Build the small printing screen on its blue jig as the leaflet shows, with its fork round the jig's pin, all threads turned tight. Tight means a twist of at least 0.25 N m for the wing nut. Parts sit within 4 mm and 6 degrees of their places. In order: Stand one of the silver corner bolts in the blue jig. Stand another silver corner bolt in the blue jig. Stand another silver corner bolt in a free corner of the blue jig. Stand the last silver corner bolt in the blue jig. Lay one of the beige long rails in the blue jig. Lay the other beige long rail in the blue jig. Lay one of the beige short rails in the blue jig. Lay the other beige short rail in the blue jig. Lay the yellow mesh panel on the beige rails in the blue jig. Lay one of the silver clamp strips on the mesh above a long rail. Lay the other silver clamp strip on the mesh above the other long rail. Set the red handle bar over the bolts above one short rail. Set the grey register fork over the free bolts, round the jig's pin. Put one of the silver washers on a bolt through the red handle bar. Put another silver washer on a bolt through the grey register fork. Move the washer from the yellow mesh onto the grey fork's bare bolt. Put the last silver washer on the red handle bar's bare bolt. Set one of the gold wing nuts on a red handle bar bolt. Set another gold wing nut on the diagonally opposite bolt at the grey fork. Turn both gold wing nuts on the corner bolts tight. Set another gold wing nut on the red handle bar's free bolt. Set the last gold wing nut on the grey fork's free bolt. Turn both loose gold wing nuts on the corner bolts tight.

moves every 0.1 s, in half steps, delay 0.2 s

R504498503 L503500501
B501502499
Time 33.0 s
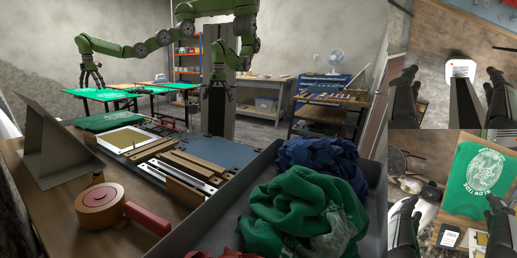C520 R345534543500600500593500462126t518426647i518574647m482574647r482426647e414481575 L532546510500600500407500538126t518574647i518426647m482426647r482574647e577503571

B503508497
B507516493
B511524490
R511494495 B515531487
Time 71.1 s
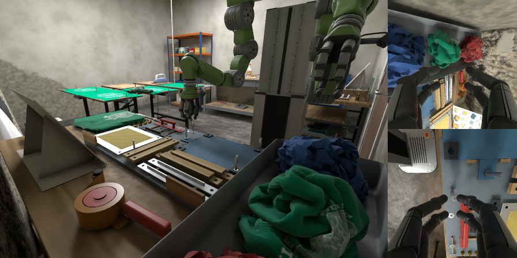C520 R495564476499600500436500423016t518484647i518516646m482516647r482484646e555522521 L577512360459576451450436442049t518533646i518468646m482468646r482533646e621526433

hold
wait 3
R500514500e499516498 Le493508486
R502530499497502499500t500503500i500498500m500497500r500502500
R502532499t500505500i500496500m500495500r500504500
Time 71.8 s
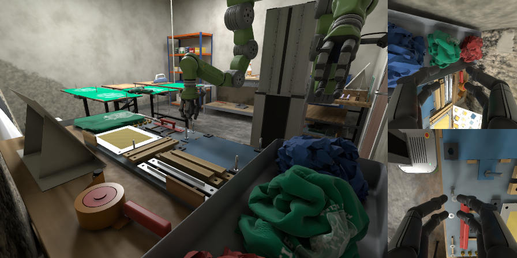C520 R495565476499600500436500423016t518484647i518516646m482516647r482484646e555523521 L577512360459576451450436442049t518533646i518468646m482468646r482533646e621527432

R499522503t500505500i500496500m500495500r500504500
R502512504t500505500i500496500m500494500r500504500
Rt500505500i500496500m500494500r500504500
Rt500505500i500495500m500494500r500504500
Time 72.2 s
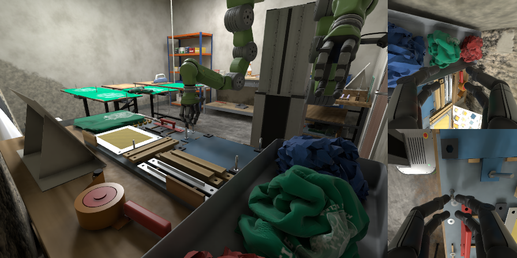C520 R495570476500600499435500424007t518490647i518512646m482511647r482488646e555525521 L577512360459576451450436442049t518533646i518468646m482468646r482533646e620527431

R501500502t500500499i500501500r500504501
Ri500500499r500505500
Rt500504499i500496499m500497499r500501499
R500496500t500508498i500490497m500491496r500507496
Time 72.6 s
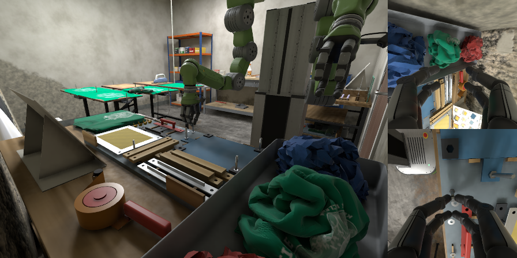C520 R495570476500600499435499424006t518491647i518513647m482506647r482492647e555525521 L577512360459576451450436442049t518533646i518468646m482468646r482533646e620527431

R502480499t500511496i500486494m500487493r500511494
R507464496504500503500i500485494m500487494
R531456481509500509500m500488494r500511495
R554456460515500517500t500507497i500488496m500491496r500509497
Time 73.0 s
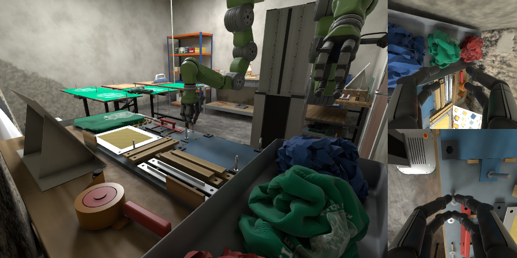C520 R496566475499600500435500424002t518493647i518511647m482504646r482493646e555524521 L577512360459576451450436442049t518533646i518468646m482468646r482533646e620527431

R572472442519500524500t500506498i500491497m500493497r500506498
R579492434522500527500t500507497i500489495m500491496r500508496
R570504443519500524500t500509496i500487494m500489495r500510495e497480481 Le499500498
R553508458513500518500i500485494m500488494r500512495e497478481
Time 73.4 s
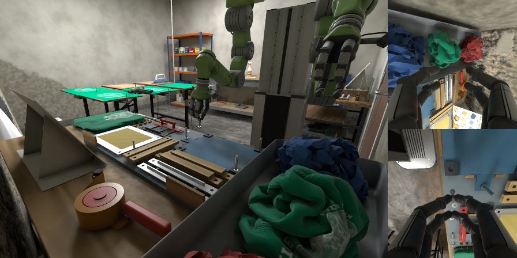C520 R509561465482597514435499424003t518492647i518511647m482504646r482492646e556522520 L577512360459576451450435442049t518533646i518468646m482468646r482533646e620527431

R531514478507500510500t500511495i500484493m500486493r500513494e500492487
R515520490504500503500t500510495i500486494m500488494r500511495e498504492
R506516499t500509496i500488495m500490495r500510496
R501510502t500506497i500491496m500493496r500506497
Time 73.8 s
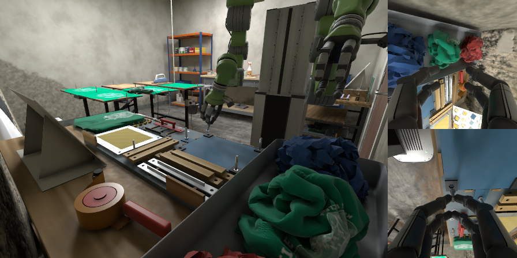C520 R516564458473594522435499424002t518493647i518511647m482504646r482493646e556520517 L577512360459576451450436442049t518533646i518468646m482468646r482533646e620527431

hold
hold
Rm500493497
hold
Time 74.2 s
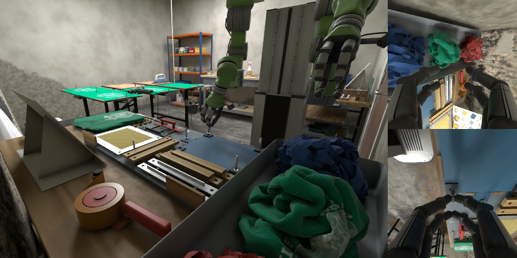C520 R516565458474594521435499424003t518492647i518511647m482504646r482492646e556520517 L577512360459576451450436442049t518533646i518468646m482468646r482533646e620527431

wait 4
R504502503504498503500
R505504502505494506500
R504504503
R502504504
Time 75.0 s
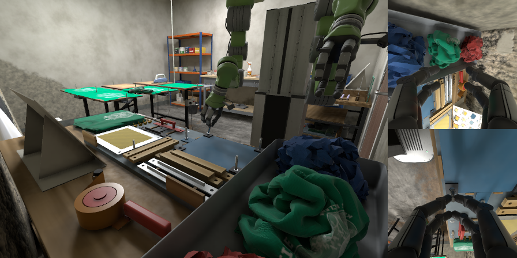C520 R517565458473593523436500423003t518492647i518511647m482504646r482492646e556520517 L577512360459576451450436442049t518533646i518468646m482468646r482533646e620527431

R501502502498500496500
R501500502495500494500
R495500504488500486500
R490502512482500477500
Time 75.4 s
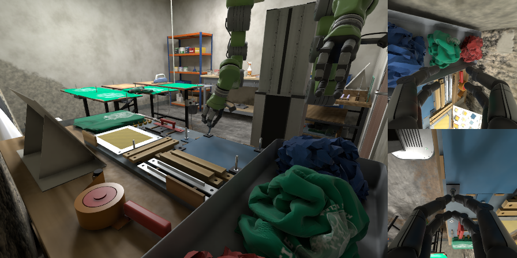C520 R517566458472594522437500422003t518492647i518511647m482504646r482492646e556521518 L577512360459576451450436442049t518533646i518468646m482468646r482533646e620527431

R487504515479500475500
R485504514479500475500
R486504513481500480500
R490506512487500486500
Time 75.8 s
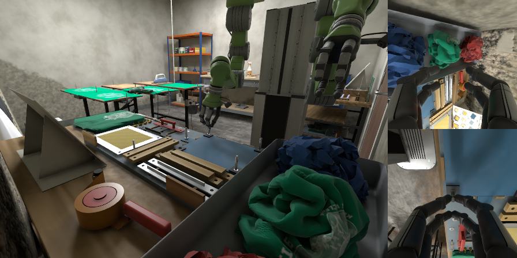C520 R515567460488599510437500422003t518492647i518511647m482504646r482492646e557523522 L577512360458576451450436442049t518533646i518468646m482468646r482533646e620527431

R495504507494500492500
hold
hold
hold
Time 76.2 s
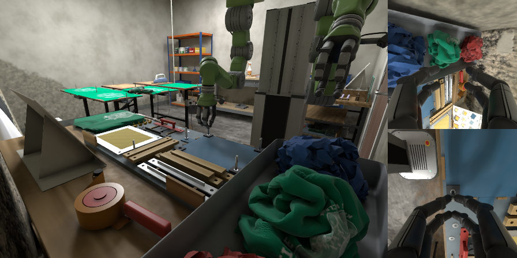C520 R514568461497600501437499422003t518492647i518511647m482504646r482492646e557524523 L577512360459576451450436442049t518533646i518468646m482468646r482533646e620527431

R501500502t500503499i500495499m500496499r500503499
R501502502t501500500i500499500m500499500r500501500
Rt500499500i500501500m500501500r500499500
Rt500498500i500501500m500502500r500498500
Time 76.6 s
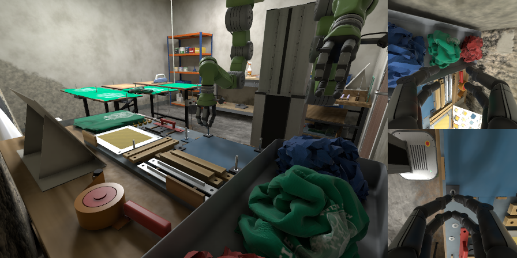C520 R514568461497600502437499422004t518492647i518512647m482505647r482492646e557524523 L577512360459576451450436442049t518533646i518468646m482468646r482533646e620527431

Rt500498499i500502499m500502499r500498499
R501496502t500497500i500503500m500503500r500497500
R501482502t500494500i500506500m500509500r500494500
R500464500i500503500
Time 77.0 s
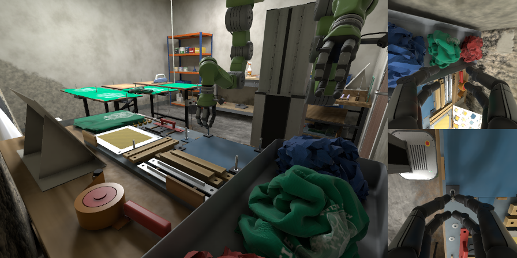C520 R514569461497600502437499422008t519489647i518513647m482507646r482490646e557524523 L577512360459576451450436442049t518533646i518468646m482468646r482533646e620527431

R488444495500496500500i500501499
R472428485501490502500m500503500e479458470 Le499500498
R444422467500478504500i500499500r500499501e464440449 Le498500496
R415422448501466506500e446432431 Le499502498
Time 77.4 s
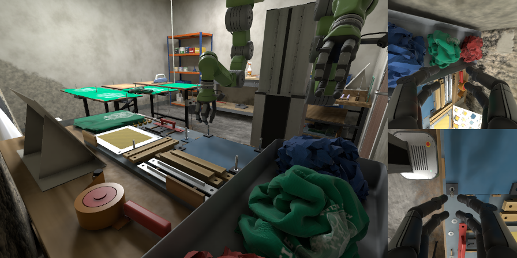C520 R512559460497600501439499421017t519484647i518517646m482515646r482485646e555518519 L577512360459576451450435442049t518533646i518468646m482468646r482533646e620527431

R396422437502460508500e432436420
R388426435502456508500e426440416 Le501496502
R387444433500456509500e424454422
R388466435500456509500e425464428
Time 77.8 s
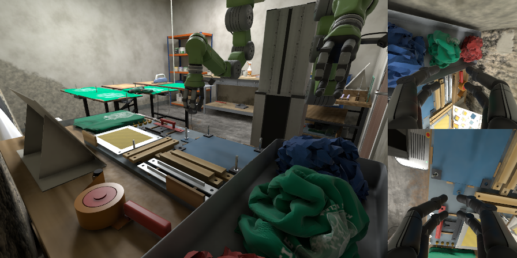C520 R493543449492600501461498408016t519484647i518516647m482516646r482484647e541504503 L577512360459576451450436442049t518533646i518468646m482468646r482533646e620527431

R388484435501456511500
R385492434499456512500
R387498433498456510500
R390498434498456510500
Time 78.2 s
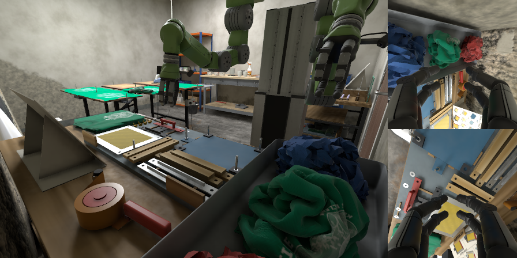C520 R468537434487599500492499400016t519484647i518516647m482516646r482484647e524497487 L577512360459576451450435442049t518533646i518468646m482468646r482533646e620527431

R399498440498460510500
R415500448497466508500
R437508462497474508500
R457516476496482506500
